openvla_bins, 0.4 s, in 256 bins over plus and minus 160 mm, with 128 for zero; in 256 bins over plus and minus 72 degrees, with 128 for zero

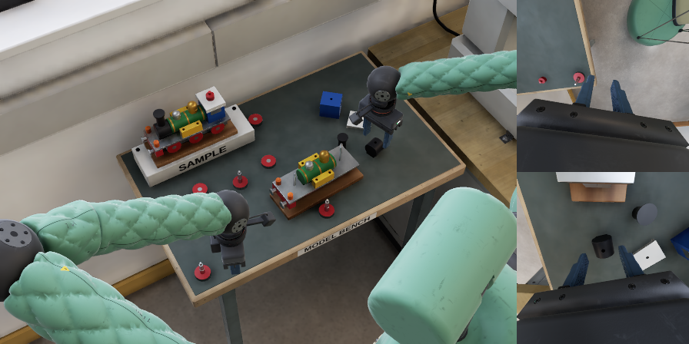R 320 -95 1886, 4 59 81, -72 -54 43, 56. L -54 201 1562, 4 58 81, 12 80 -58, 31. Base. Camera 1552, -4 -59 -81

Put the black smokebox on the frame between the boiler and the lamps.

128 141 147 128 128 129 129 128 128 128 128 128 128 71 128 128 128
